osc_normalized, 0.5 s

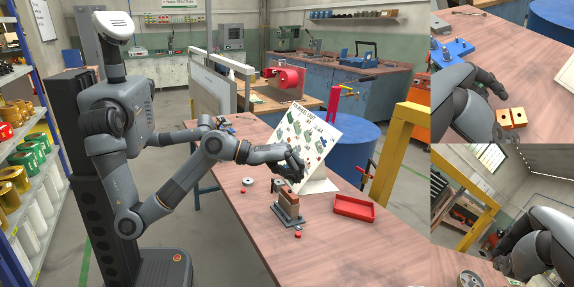R 608 -339 1118, 63 -14 -77, 75 -16 64, 0, tips 16 41 123, 24 52 125, 6 50 124, -13 41 61. L 478 340 869, 58 -22 -78, -21 -97 12, 31, tips 16 -14 123, 26 -79 125, 6 -44 75, -13 -40 67. Base. Camera 426 -885 1485, -4 90 -44, 100 3 -3

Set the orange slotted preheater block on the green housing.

[0.000, 0.000, 0.000, 0.000, 0.000, 0.000, 1.00, 0.000, 0.000, 0.000, 0.000, 0.000, 0.000, 0.000, 0.000, 0.000, 0.000, 0.000, 0.000, 0.062, 0.020, -0.203, 0.000, 0.000, 0.000, 0.36, 0.000, 0.000, 0.000, 0.000, 0.000, 0.000, 0.000, 0.000, 0.000, 0.000, 0.000, 0.000, 0.000, 0.000, 0.000]
